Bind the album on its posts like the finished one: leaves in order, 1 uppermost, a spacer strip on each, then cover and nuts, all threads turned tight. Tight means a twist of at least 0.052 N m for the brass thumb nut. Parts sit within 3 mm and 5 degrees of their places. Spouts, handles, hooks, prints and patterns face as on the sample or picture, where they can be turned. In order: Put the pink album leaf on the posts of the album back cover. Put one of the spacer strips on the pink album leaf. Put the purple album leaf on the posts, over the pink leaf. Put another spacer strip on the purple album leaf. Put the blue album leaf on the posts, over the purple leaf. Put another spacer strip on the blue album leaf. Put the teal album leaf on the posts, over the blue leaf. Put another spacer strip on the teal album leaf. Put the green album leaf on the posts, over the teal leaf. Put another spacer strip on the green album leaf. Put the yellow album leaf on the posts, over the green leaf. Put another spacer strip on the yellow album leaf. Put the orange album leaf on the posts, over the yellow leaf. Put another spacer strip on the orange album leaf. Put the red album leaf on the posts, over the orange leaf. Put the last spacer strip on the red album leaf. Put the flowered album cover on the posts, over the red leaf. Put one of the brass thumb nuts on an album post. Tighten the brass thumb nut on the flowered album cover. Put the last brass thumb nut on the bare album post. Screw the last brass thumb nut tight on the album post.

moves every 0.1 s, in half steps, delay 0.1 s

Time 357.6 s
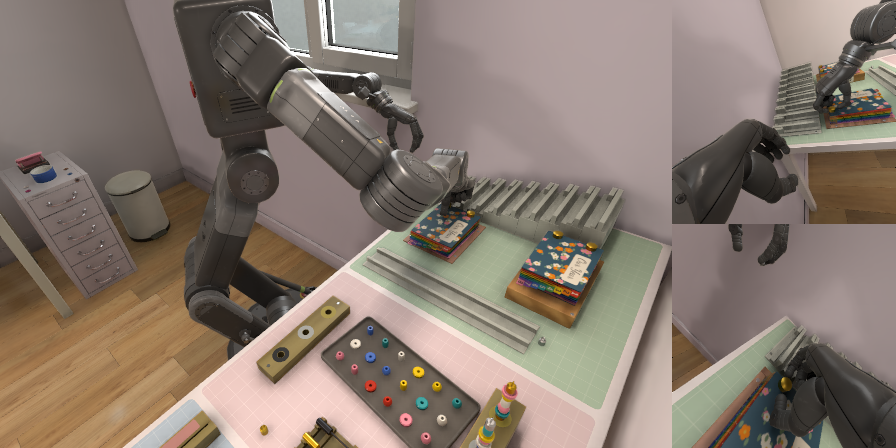C537 R567651460502600503544496590015t517526606i517568608m507543574r490540565l478539559e522577372 L546632514505593463407518532031t515476624i521430625m504431625r488430622l472428609e454591580

R500496502502436500500
R497496503502436500500
R497496503502430500500e513526545
R497496503500410500500
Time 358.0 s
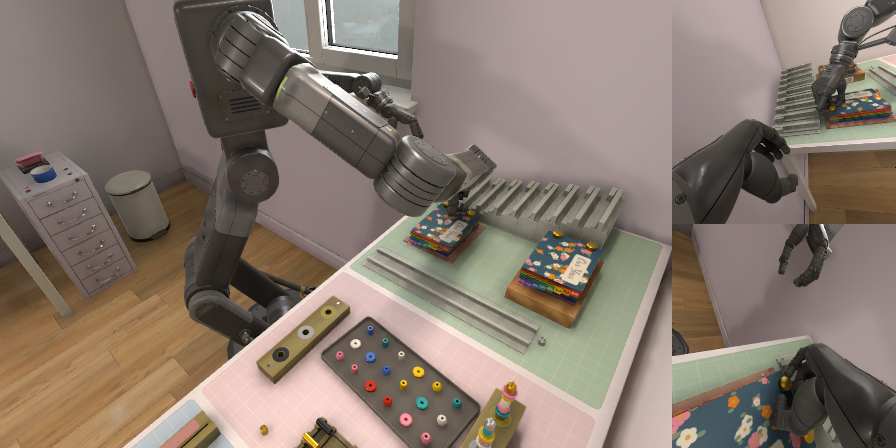C537 R568651460500600505502495600015t517526606i517568608m507543574r490540566l478539559e526575377 L546632514505593463407518532031t515476624i521430625m504431625r488430622l472428609e454591580

R497498503500392500500t500503500i500497500
R497496503500386500500t501505500i501495500
R497496503500394500500
R498496501500432500500t500503500i500495500
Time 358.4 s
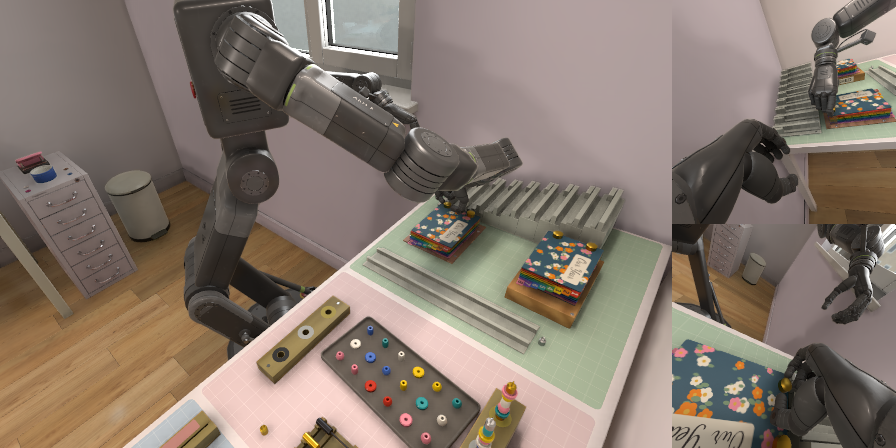C537 R567651461497600505439494579011t517528607i517565608m507543574r490540566l478539559e533578394 L546632514505593463407518532031t515476624i521430625m504431625r488430622l472428609e454591580

R499496498498470500500t500502500i500497500
R497498495t499498499i500499499
Rt500500499i501497498m500500498r500500499l500500499
Rt500503498i501495497m500500497r500500497l501500497
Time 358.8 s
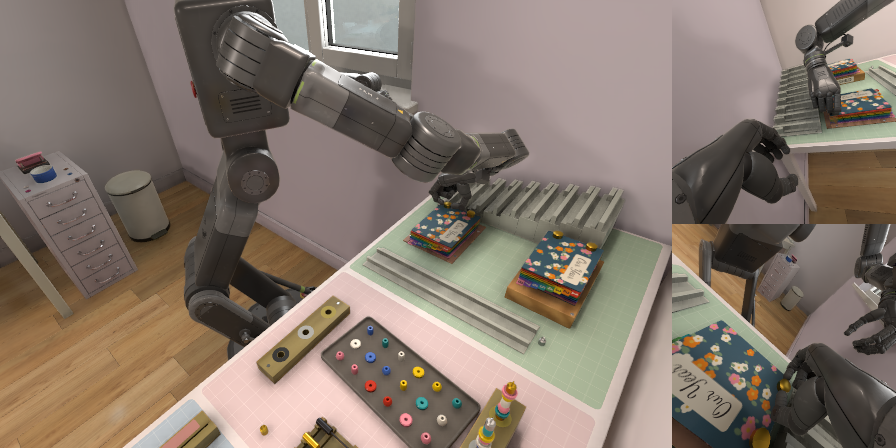C537 R567650461495600503418494557008t517530607i518563608m507543574r490540566l478539559e536577404 L546632514505593463407518532031t515476624i521430625m504431625r488430622l472428609e454591580

Ri501494497m500500497
R500498498500506500500t501504498m500500497r500500497l501501497
R500498498500534500500m500500497r500500497l501501497
R499500498500564500500t500506498i501492497m500500497e477504426
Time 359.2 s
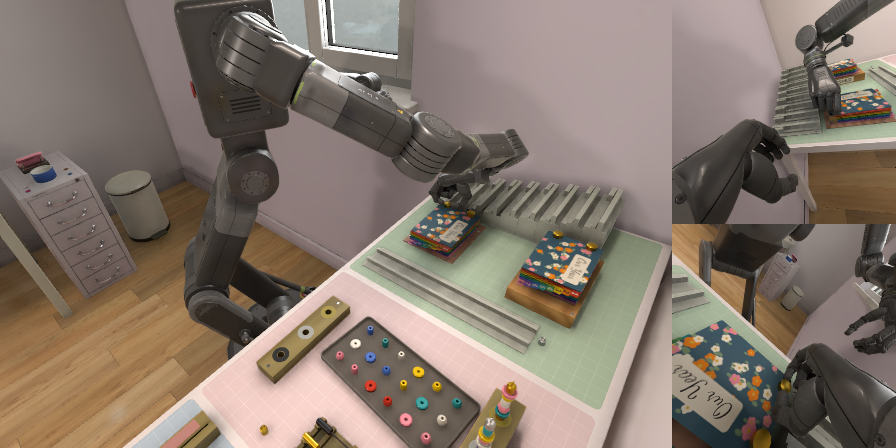C537 R567651461495600503418495558006t518531606i518562607m507543571r490540562l479539556e536577404 L546632514505593463407518532031t515476624i521430625m504431625r488430622l472428609e454591580

R499500496500586498500m500500497r500500497l500500498
R499498496500598498500m500500497l500500498
R499498496500602500500t500505498m500500497r500501497l500500498
R501500496500598500500e462488420
